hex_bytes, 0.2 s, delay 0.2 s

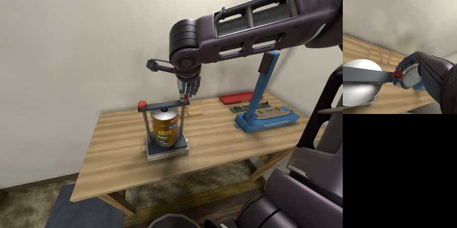R 42 223 342, -1 100 2, 29 -2 96, 23, tips 11 22 104, 18 56 106, 4 59 105, -10 52 102, -23 54 92. Base. Head -20 42. Camera 501, 0 67 74, 100 0 0

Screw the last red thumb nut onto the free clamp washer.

7FC80280080E7FD803E6A7F57DA8077FE81B8047FF811805800800800800800800800800800800800
